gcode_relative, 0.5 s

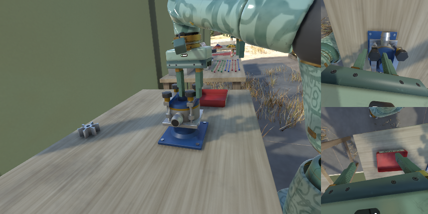R 399 -244 214, 0 0 -100, 0 100 0, 110. L 582 225 166, 0 -1 -100, 96 -28 0, 41. Base. Camera 517 686 309, 30 -88 -36, -95 -28 -11

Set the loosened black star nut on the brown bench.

T2 G91 G1 X-0.3 Y0.8 Z0.0 A0.2 B-0.7 C-64.3 S40.9
